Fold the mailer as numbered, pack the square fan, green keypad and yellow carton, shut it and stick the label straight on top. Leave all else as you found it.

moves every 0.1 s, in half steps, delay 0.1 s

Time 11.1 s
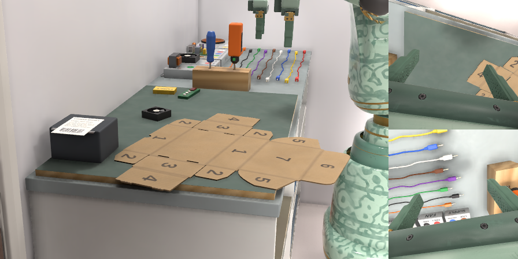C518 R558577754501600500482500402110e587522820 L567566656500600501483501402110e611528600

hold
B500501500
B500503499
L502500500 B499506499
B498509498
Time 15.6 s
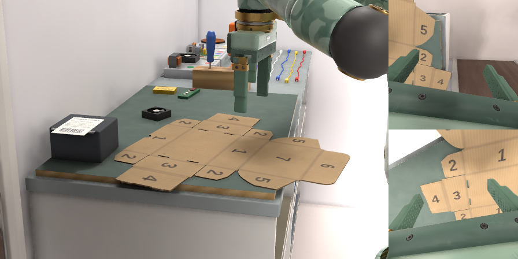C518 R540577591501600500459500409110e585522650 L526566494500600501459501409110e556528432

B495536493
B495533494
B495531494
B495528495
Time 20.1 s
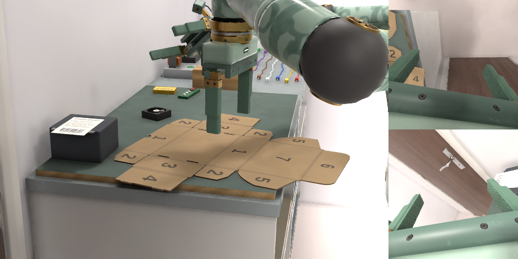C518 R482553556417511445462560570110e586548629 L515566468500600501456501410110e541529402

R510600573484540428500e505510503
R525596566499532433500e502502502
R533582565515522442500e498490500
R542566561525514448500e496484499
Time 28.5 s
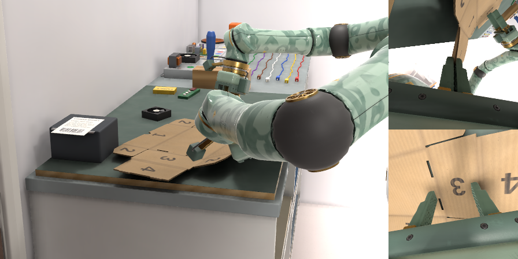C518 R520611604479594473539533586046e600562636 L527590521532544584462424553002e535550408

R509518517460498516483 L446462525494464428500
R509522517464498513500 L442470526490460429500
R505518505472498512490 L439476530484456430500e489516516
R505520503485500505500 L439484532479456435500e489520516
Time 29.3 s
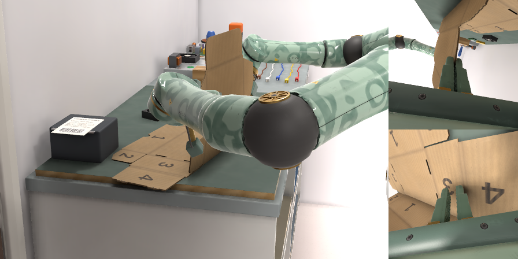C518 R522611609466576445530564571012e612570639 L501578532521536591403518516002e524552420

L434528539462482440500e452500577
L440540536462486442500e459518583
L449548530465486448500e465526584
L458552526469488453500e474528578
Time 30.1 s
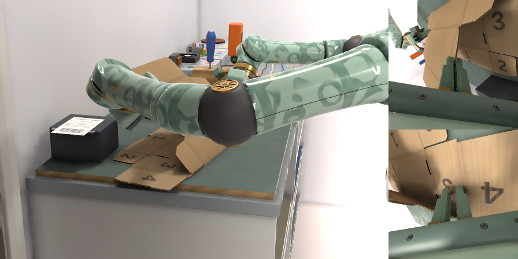C518 R522611609466576445530564570011e612570639 L483586541535550579428569488002e513556445

L549484480529518543500
L547488481528520539500
L544494483523520534500
L542496484521520535500
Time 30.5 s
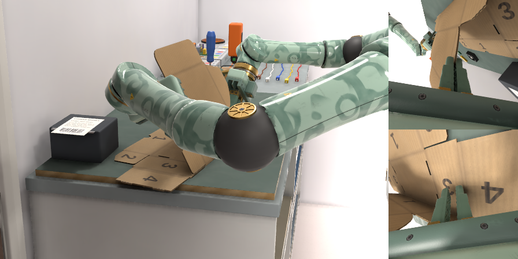C518 R522611608466576445530564570011e612570639 L492580537531539587410543513002e520562432

L551498480524526542500
L566500473532534559500
L577506469532534569500e541512447
L579514468528528570500
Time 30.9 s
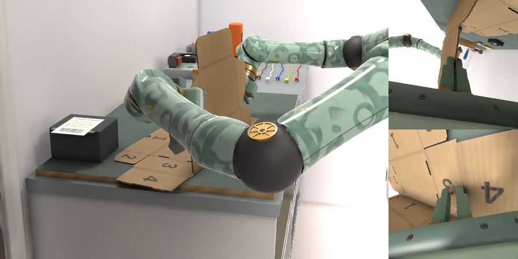C518 R522611608466576445530564570011e612570639 L504578530534532589407498536002e527566422

L572522472525518564500
L563526478521506555500
L546522485515500538500
L526514495506500519500
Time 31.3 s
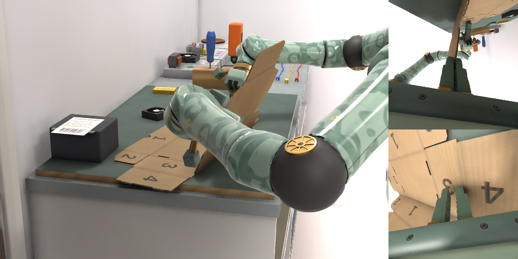C518 R522611608466576445530564570011e612570639 L517582524527529592418456537002e538566410

hold
hold
hold
L501504504498502502532
R501512496 L500502498
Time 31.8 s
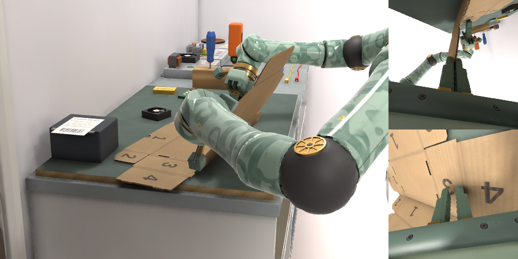C518 R522611608466576445530564570011e612570639 L518582524526529592419454537002e538565410

R501488496504500497500 L492494471500500500500
R499464494509500494540 L479486445496498499540
R494458479526500485540 L451490469474494505540
R490470461542502474540 L424504519453490509540
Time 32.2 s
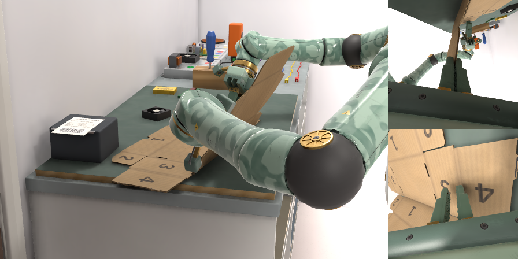C518 R521607607469580449533559574013e609565640 L514580517526532591419455539003e538560407

R486480458549502470540 L409514548443486511540
R486480458549502470540 L417518555443486511540
R489476455551502470534 L439524565443486511540
R490476459547502470500 L464534576441486509524
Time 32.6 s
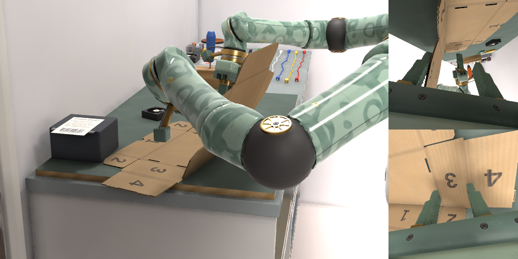C518 R518602598489598482543521588063e590552631 L497583528516567573419467548095e521561429

R493484477529502482500 L487544582442486507500
L503552581442486505500
R500502502 L512562585440486506500
L513568587440488506500
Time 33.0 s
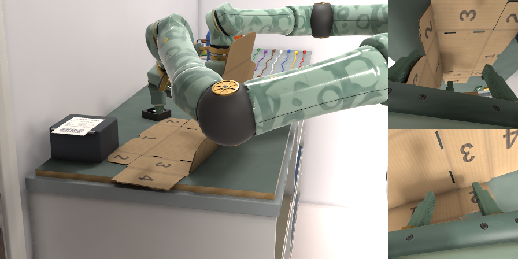C518 R518599593500600501545500590064e582547625 L495589541509589544415484551107e512555451

L508576586442486507500
R496502503500500500500 L508564582449486508500
L511530547469490508500
hold
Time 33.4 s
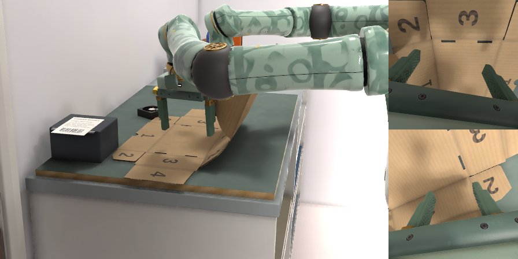C518 R517600594500600500545500589064e582547625 L497602561507600499411507545106e513548492

L504502499
hold
hold
hold
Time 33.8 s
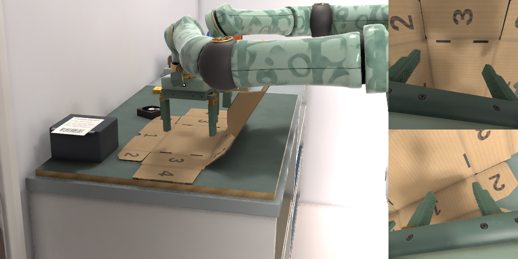C518 R517599594500600500545500589064e582547625 L498602561505600498410505544106e514548492

hold
R502500500 L504500499
hold
L502500500
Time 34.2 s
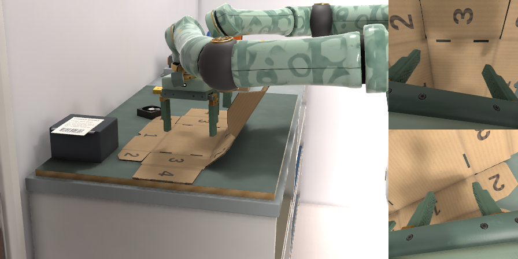C518 R517599594500600500545500589064e583547625 L498602561504600498410505544106e514548492

hold
hold
hold
R502498500 B503500500
B506500501
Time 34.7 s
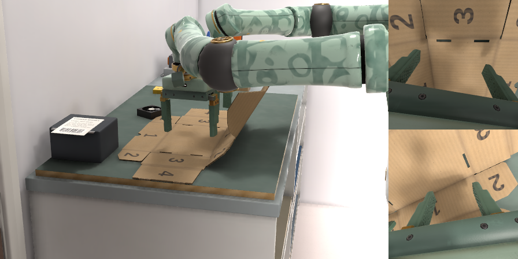C518 R517599594499600500545500589064e582547626 L498602561504600498410505544106e513548492

B508500501
B510500501
B513499502
B515499502
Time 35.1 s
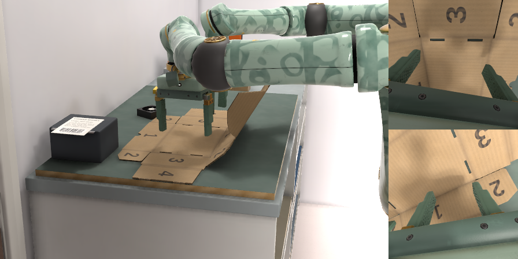C518 R514599595500600500544500590064e579547627 L494602562504600498410505544106e511548493

B517499502
B518500502
B518500503
B518499503
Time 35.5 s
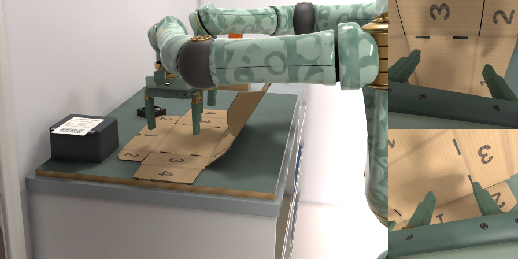C518 R506599598500600500544500590064e572547630 L487602565504600498410505543106e505548496

B517499502
B517499502
B516499502
B514500502
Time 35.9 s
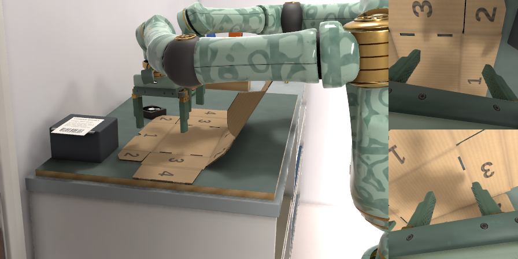C518 R499599601500600500543500590064e565547633 L480602568505600498410505543106e498548498

B512500501
B510500501
B507499501
B504499501
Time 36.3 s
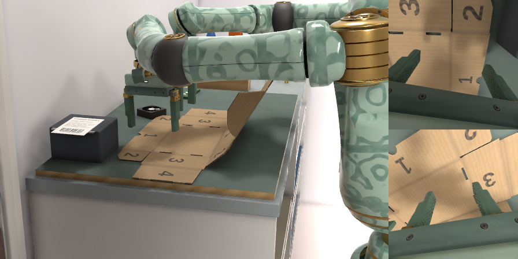C518 R494599603500600500543500590064e559547636 L475602569505600498410505542106e493548501

hold
hold
hold
hold
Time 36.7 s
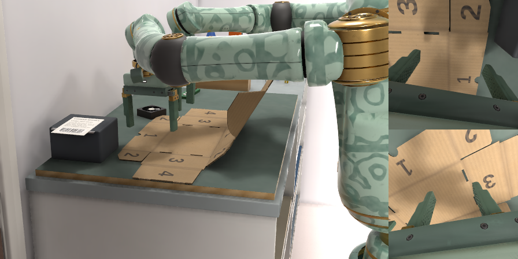C518 R494599603500600500543500590064e558547636 L475602569505600498409505542106e492548501

R502496500 L502496500
R502486500e503498495 L502486500e504494501
R502478500e504496491 L500478498e511488502
R502478498e504494489 L502478500e513488504
Re502502491 L502490500e509500502
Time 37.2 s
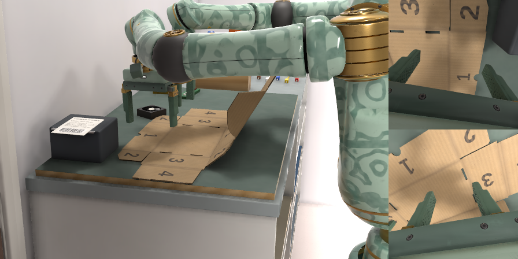C518 R494596603499600500543500590064e559546634 L475598569504600498409505542106e494546501

R500500500
L500502500
hold
hold
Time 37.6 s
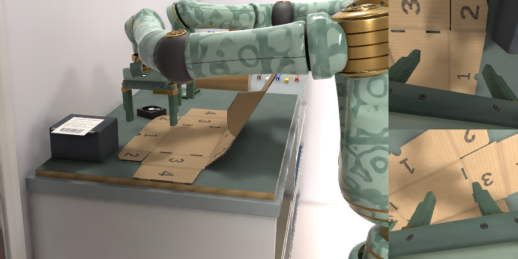C518 R494596603500600500543500590064e559546634 L475599569505600498410505542106e494547501

R502502508500536500540 L504498489500536502460
R501506516502574500540 L504498479502574502460
R501508516502586498525 L505496475502586502462
R501508516502586498500 L507496474502586502500
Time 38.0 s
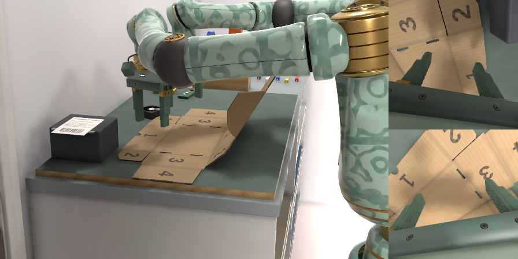C518 R494597605500600501571499570104e559545635 L476598567503600498430504571064e494548499

R498510513502586498500 L507498474502586502500
R498512509502586498500 L508498476502586502500
R494512501500586498500 L510498478502586500500
R493512493500586498500 L517498480502586500500
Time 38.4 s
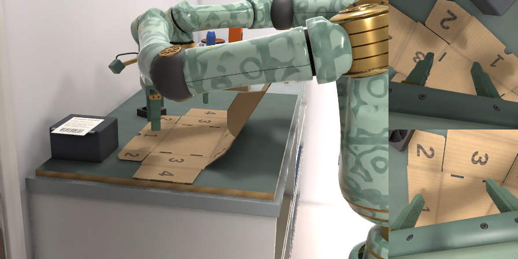C518 R493600607503600501599497512106e559542634 L477598561500600499488501599064e493553492

R492514489500586498500 L522500486502586500500
R492512491500580498500 L523500492502582500500
R495506495500550498500 L516500497502550500500
R500502498500518500500 L506500499500518500500
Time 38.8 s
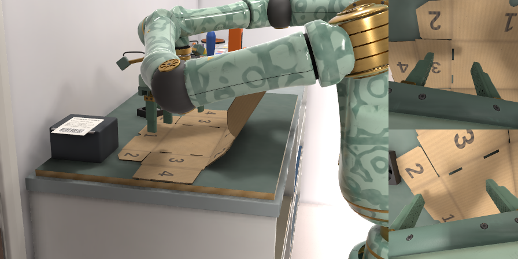C518 R491603606505600498588495452106e556541631 L482598559500600500548500588064e494558488

hold
hold
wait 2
L500498500
hold
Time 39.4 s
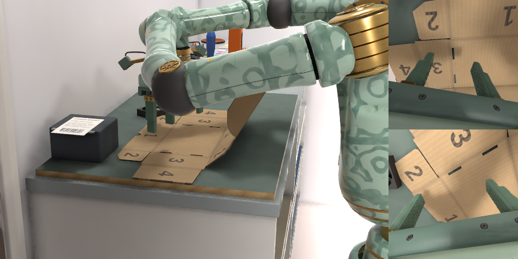C518 R491603606505600498587495451106e557541632 L481598559500600500549500587064e494558488

hold
B500499501
B501492508
B503479522
B506464537
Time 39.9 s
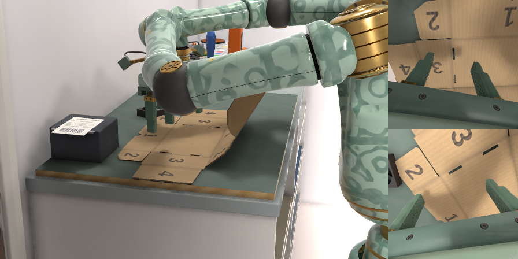C518 R491603605505600498588495453106e556541632 L481598558500600500548500588064e494558489

B508452548
B509446555
B510445556
R500498498 L500498498 B509449553
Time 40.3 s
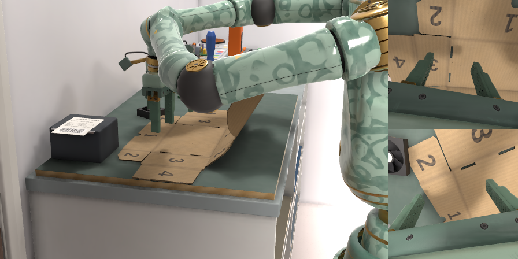C518 R484603607505600499594495466106e546541642 L483598559500600500534500594064e504558491

B507456545
B505467533
B503482518
hold
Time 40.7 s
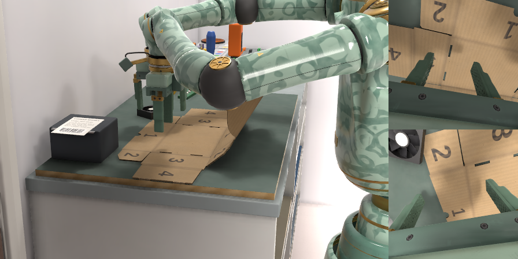C518 R479603608505600499597495478106e534541651 L483598560500600500522500598064e515558496

R501498496500500500500
hold
hold
hold
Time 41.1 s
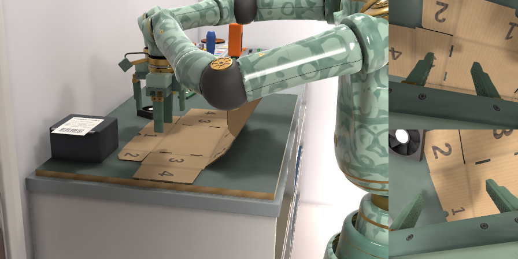C518 R479603607505600499597495478106e534541651 L483598559500600500522500598064e515558495

hold
hold
R501526471 L532524508
R502552445 L563552518
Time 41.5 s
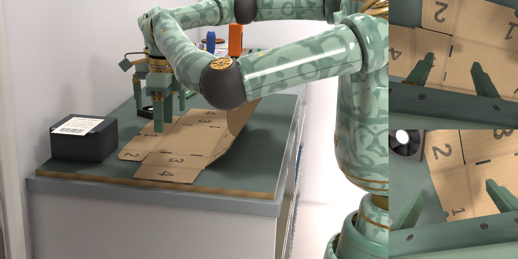C518 R479603606505600499597495478106e534541651 L483598559500600500522500598064e515558495

R505554452 L571562519
R505542475 L565558518
R503522493 L537548513
R504506497 L513538506
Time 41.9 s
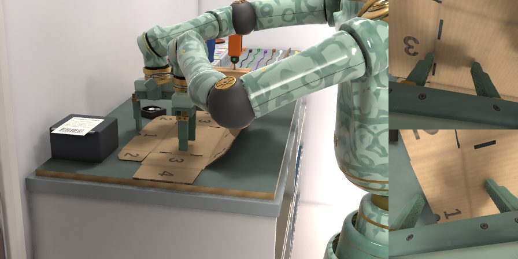C518 R479614598505600499597495478106e532547643 L498613564500600500522500598064e519568495

R512502498 L500522500
R518500497500502500500 L500520498
R514490497501502504500
R511478496502500510500
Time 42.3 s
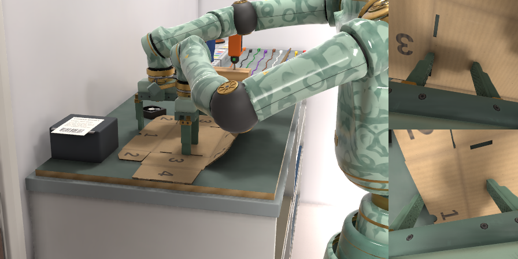C518 R481614598503600500597497477108e533547645 L498613564500600500523500597064e519568495

R513476495503498516500
R515480493503498518500
R515482493501500518500
R513486493501498516500
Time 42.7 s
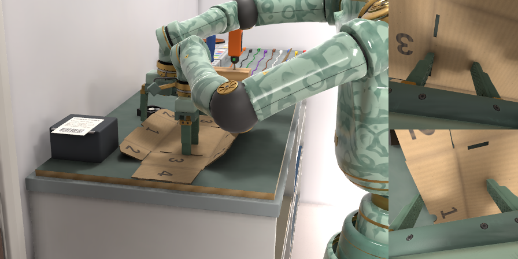C518 R483609598490599503597511477108e534544650 L498613564500600500523500597064e519568495

R493498497499498496500
R474510503495498473500
R478522502492500469500
R492530502493500475500
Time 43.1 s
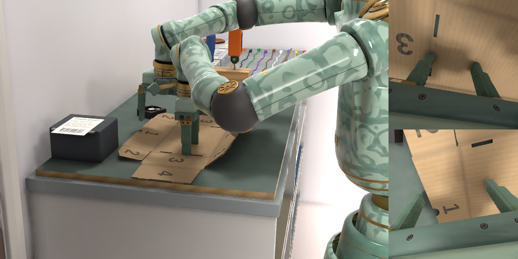C518 R480610598496600501597504478106e533544649 L498613564500600500523500597064e519568495

R498522500
R498506498499500496500
R498500500
hold
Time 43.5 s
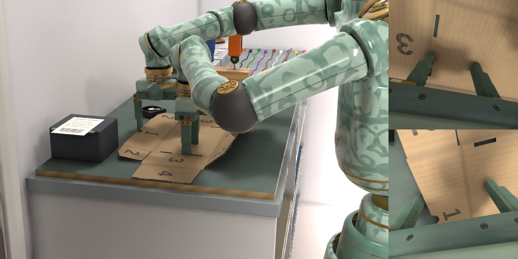C518 R480613598505600499597495478106e532547644 L498613564500600500523500597064e519568495

hold
hold
R496502501
R494502501
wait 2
